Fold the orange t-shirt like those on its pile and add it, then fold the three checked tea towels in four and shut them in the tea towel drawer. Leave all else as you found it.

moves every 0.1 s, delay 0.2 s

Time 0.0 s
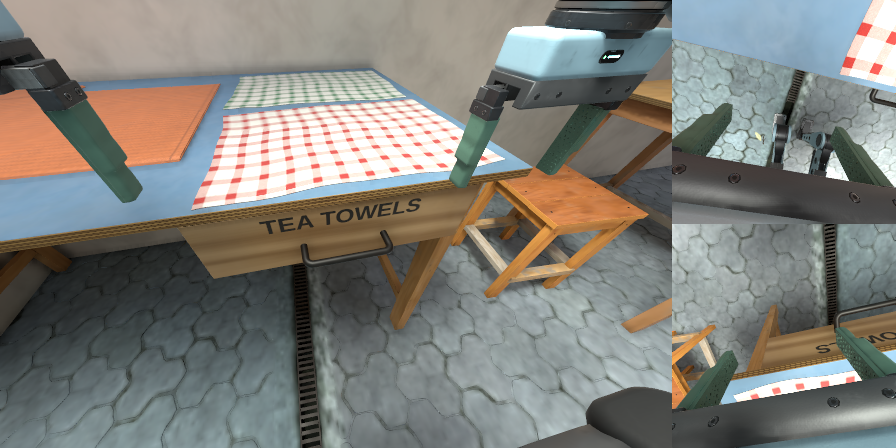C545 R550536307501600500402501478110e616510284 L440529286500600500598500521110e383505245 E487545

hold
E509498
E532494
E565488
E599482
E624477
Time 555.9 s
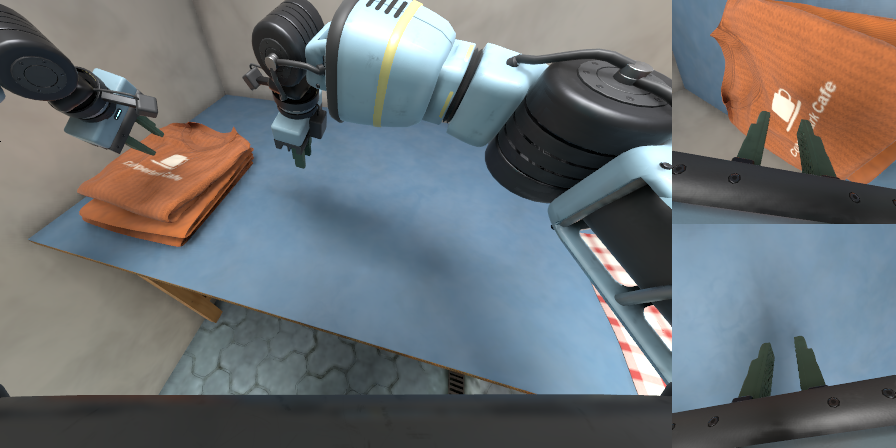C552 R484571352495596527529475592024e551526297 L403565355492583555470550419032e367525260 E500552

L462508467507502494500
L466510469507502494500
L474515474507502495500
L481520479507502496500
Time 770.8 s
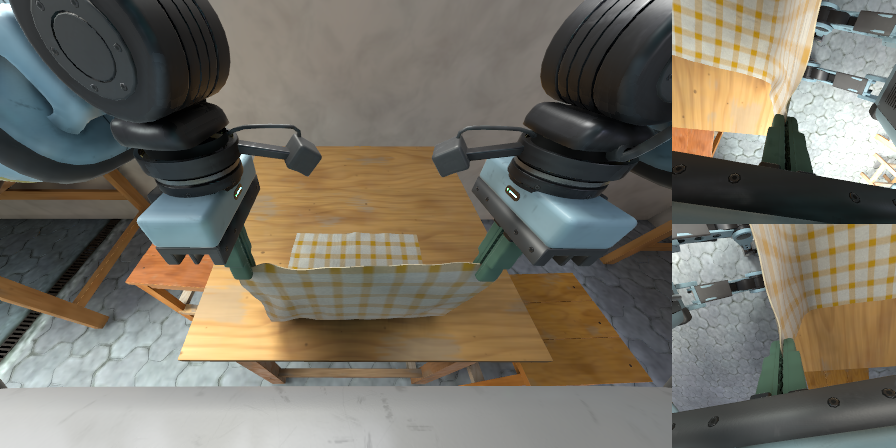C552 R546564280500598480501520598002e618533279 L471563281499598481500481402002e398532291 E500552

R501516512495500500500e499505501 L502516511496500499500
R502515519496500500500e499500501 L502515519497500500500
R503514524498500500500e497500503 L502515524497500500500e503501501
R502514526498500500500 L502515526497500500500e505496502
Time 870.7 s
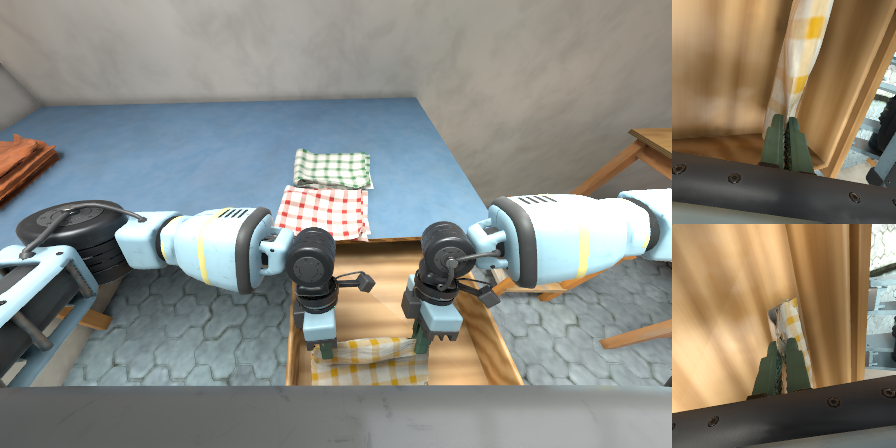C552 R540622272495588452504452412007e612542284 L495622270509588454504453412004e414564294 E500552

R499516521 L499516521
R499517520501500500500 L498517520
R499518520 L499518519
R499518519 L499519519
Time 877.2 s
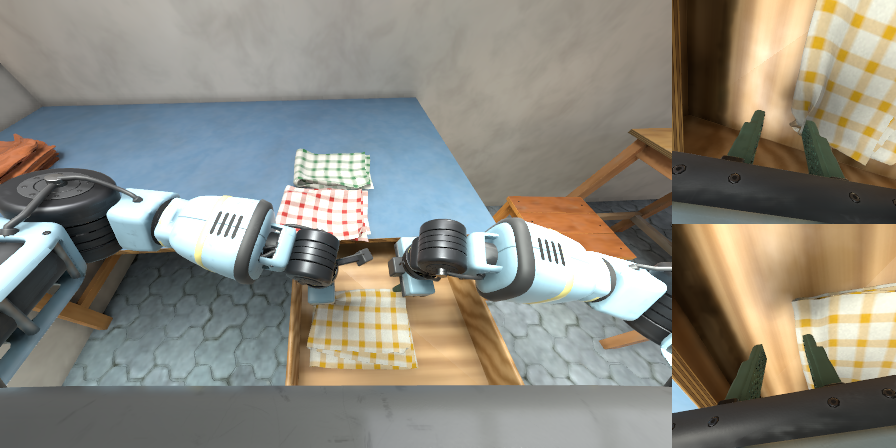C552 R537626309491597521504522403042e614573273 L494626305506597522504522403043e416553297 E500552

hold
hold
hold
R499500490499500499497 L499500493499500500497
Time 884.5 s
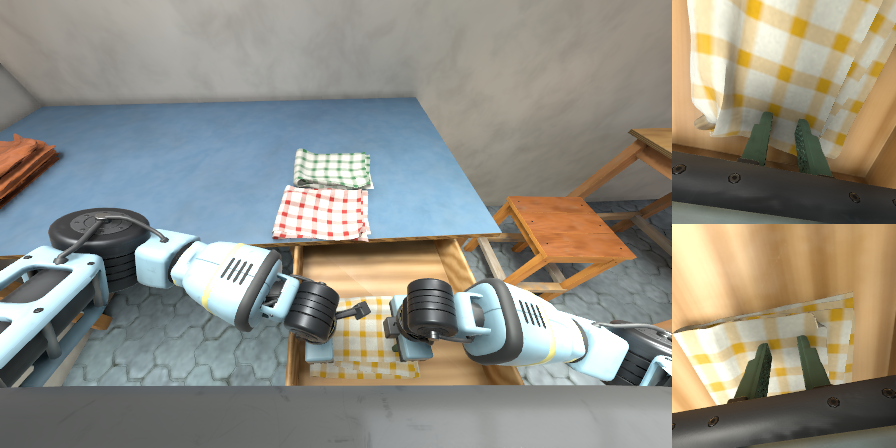C552 R535642278496600500505500400030e611593260 L492642277504600500505500400030e418568294 E500552

hold
hold
hold
R500502499499501500500 L499496496
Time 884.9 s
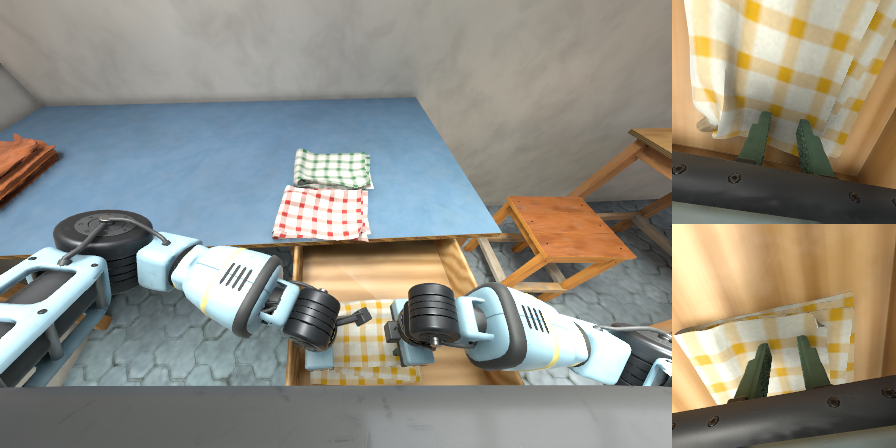C552 R535642277496600500505500400030e611593259 L493642275504600500505500400030e418569293 E500552

L497492491500500501500
R501502499 L497492485
L497495482
R501502499500501499500 L497500483
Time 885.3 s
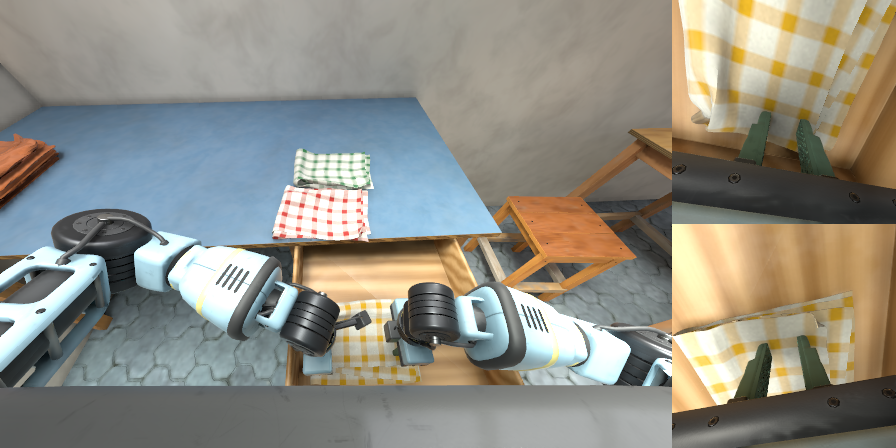C552 R535642277496600500505500400030e611593259 L492640272503600500505500400030e418568293 E500552

L498505487
L498507493
L499507498
L500505501
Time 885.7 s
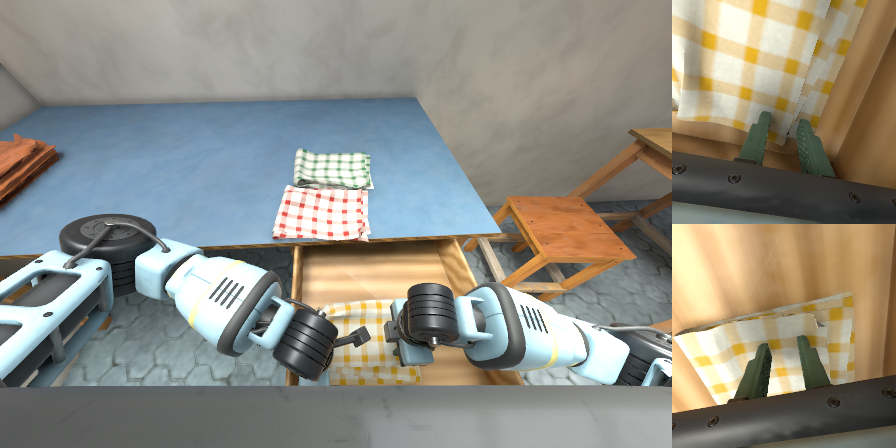C552 R535642277497600500504500400030e611593259 L491640266503600500505500400030e419570293 E500552

R500502499499500500493 L500502501500500500492
R500502498 L500500501
R501502497500500500493 L500500503500500500494
R501502496 L500501504
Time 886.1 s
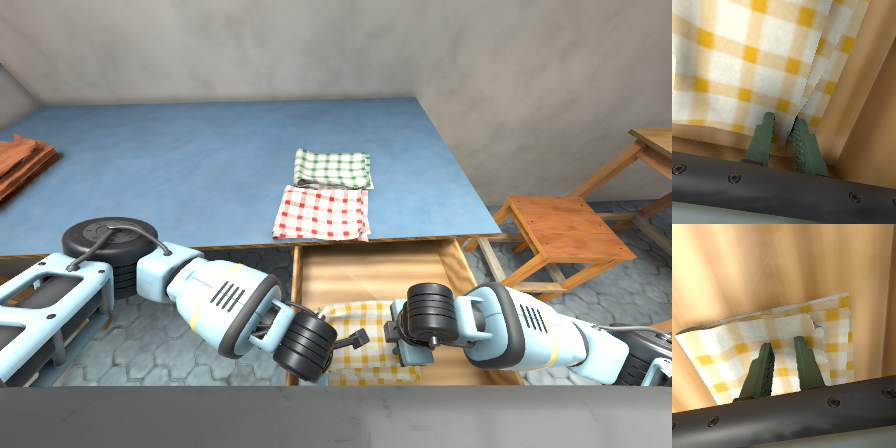C552 R535642276497600499504499400024e611593259 L490642266503600500505500400022e418571292 E500552

R501502496500500500494 L500501504500500500494
R501502496 L500500504
R501502496500500500494 L500501504500500500494
R501502495500500500494 L500501505500500500494
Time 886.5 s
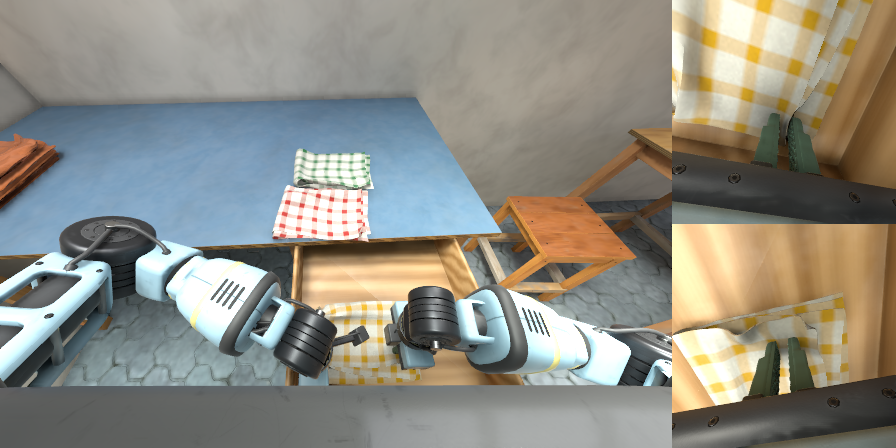C552 R535642275496600500504500400011e611593258 L490642267503600500505500400012e418571292 E500552

R501502495 L500502504
L500501503
hold
hold
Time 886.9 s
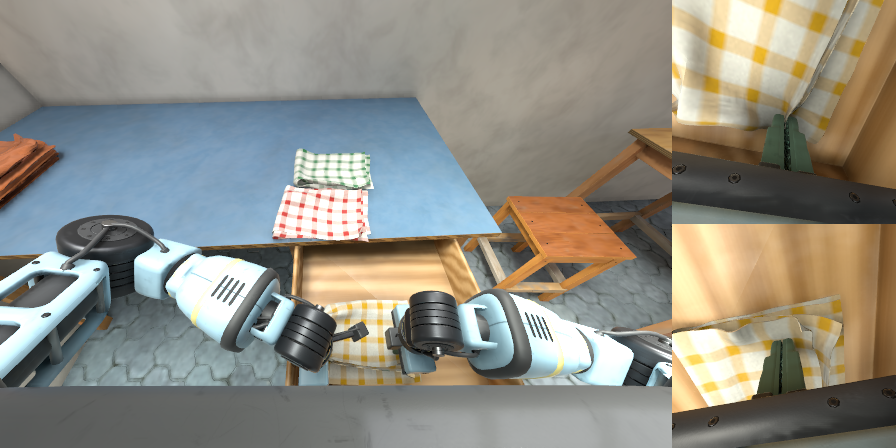C552 R535642273496600500504500400000e612594258 L490642269503600500505500400003e417570292 E500552

hold
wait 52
L500498500
L500495499
L501493498
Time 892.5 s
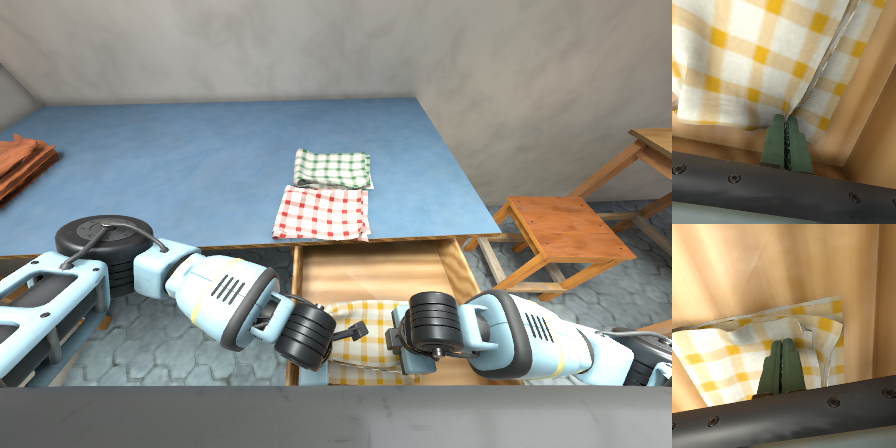C552 R535642273496600500504500400000e612594257 L490642269503600500505500400003e417570292 E500552

L501492496500500499500e501494502
L500492494
L500493492
L501495491
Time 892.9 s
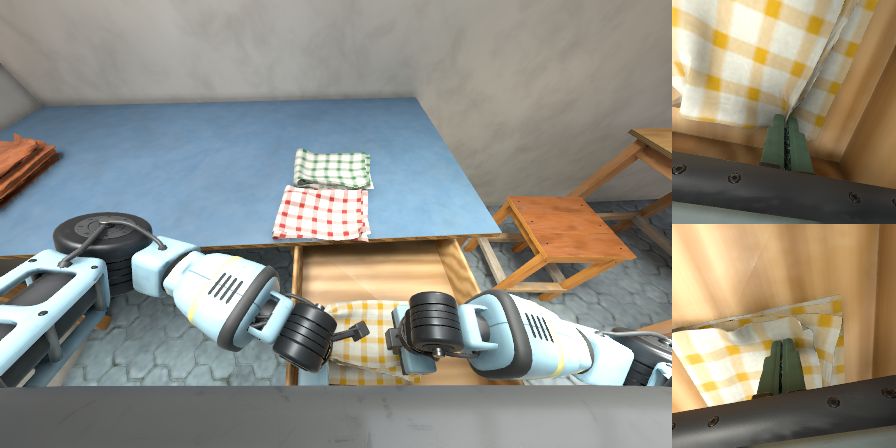C552 R535642273496600500504500400000e612594257 L490639268504600500505500400003e418569293 E500552

L501497491
L500499490
L500500490
L500500491
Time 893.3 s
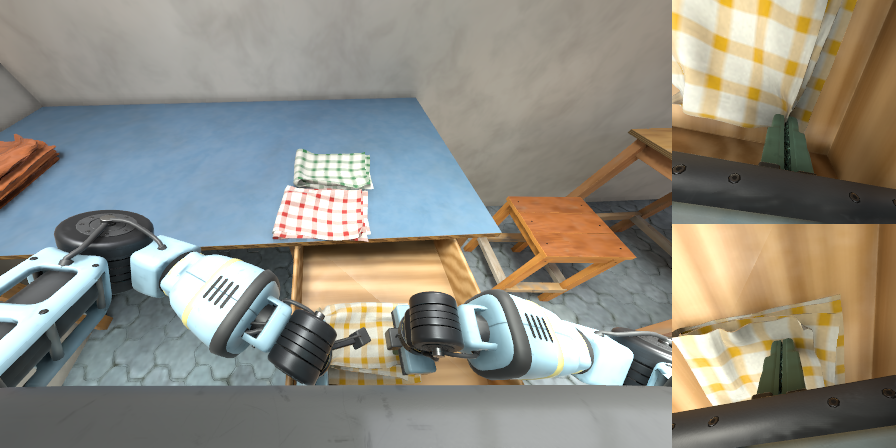C552 R535642273496600500504500400000e612594257 L491637265504600500505500400003e418569293 E500552

L501500494
hold
L500500499
hold
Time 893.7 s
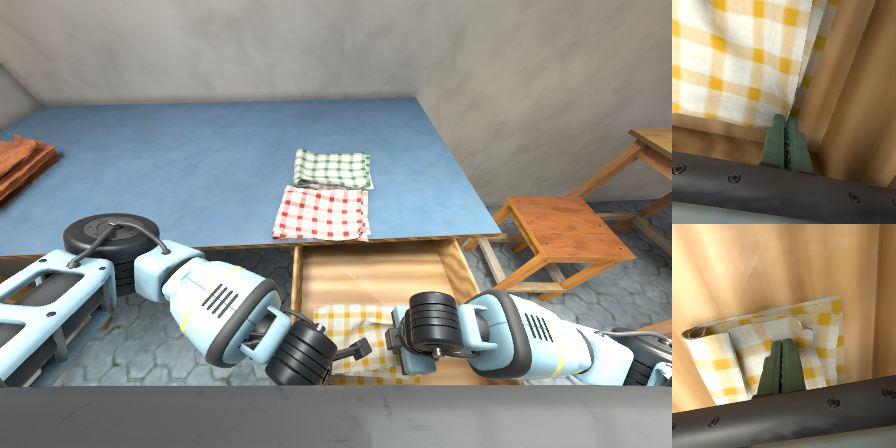C552 R535642273496600500504500400000e612594257 L491637261504600500505500400003e420570293 E500552

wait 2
R500499499499500500510
R501495498499500500526
R502493495
R504493490500500500510
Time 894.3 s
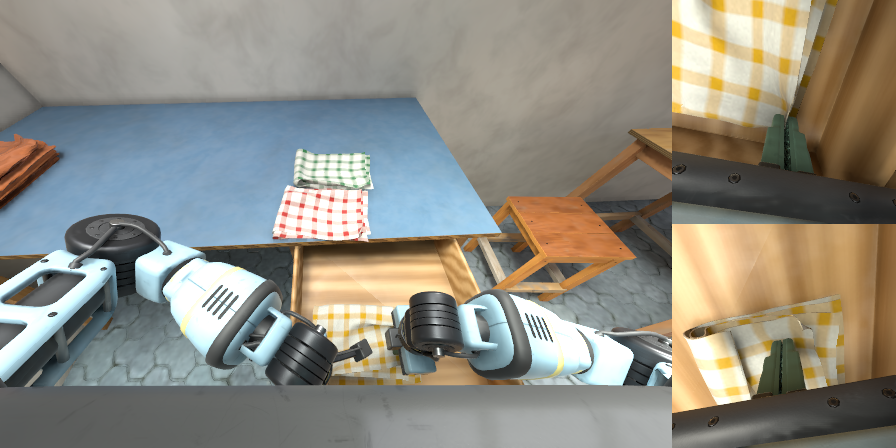C552 R535642273496600500504500400006e612594257 L491637261504600500505500400003e420571293 E500552

R505498487
R505503487
R503507492
R501508497
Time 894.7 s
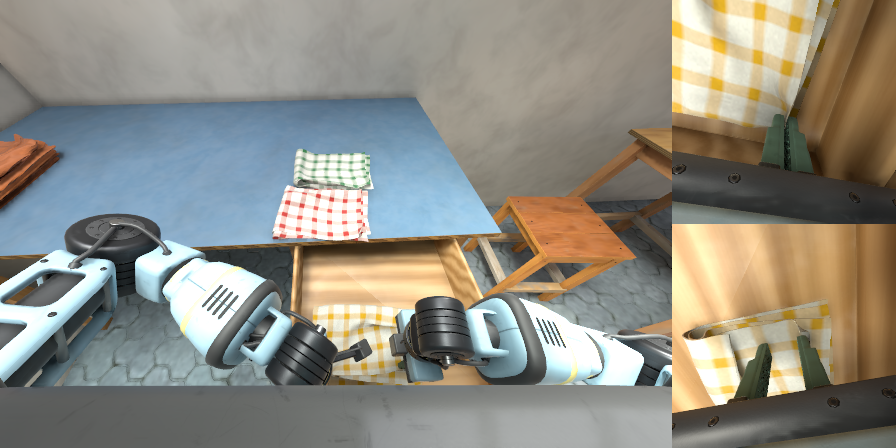C552 R536640270496600499504500400030e613593256 L491637261504600500505500400003e420570293 E500552

R500506500
R500503500500500500492
R500503501
R500503503499500500490
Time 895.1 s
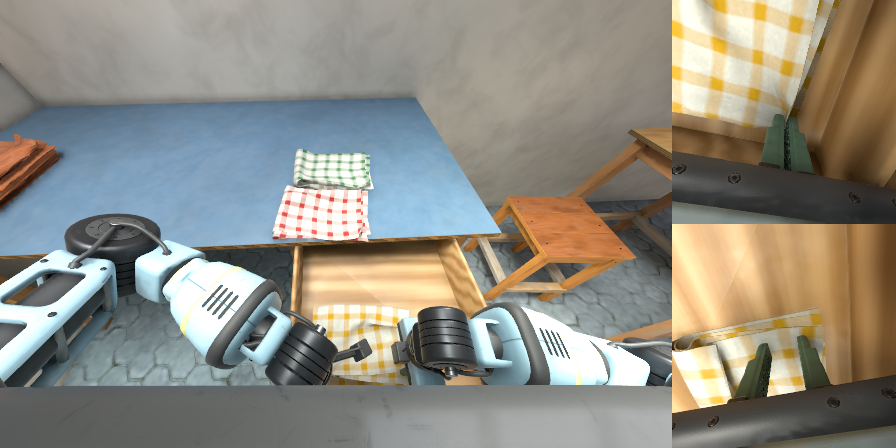C552 R537642268496600500504500400030e614594254 L491637261504600500505500400003e420570293 E500552

R500502504499500500494
R500502504500500500495
R500503504
R500502505500500500493
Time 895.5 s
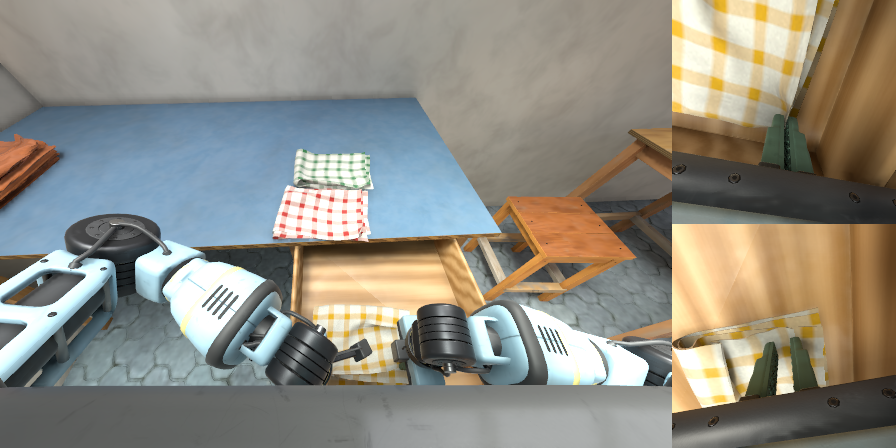C552 R537642268497600499505499400017e614594255 L491637261504600500505500400003e420571293 E500552

R500502505500500500494
R500503504
R500502503
hold
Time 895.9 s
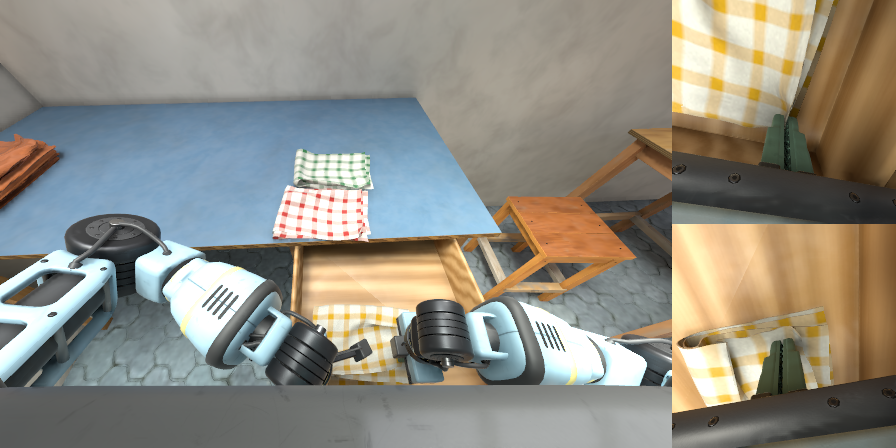C552 R537642270497600499505499400001e614594255 L491637261504600500505500400003e420570293 E500552

L500500501
hold
hold
hold
R500499501501501500509
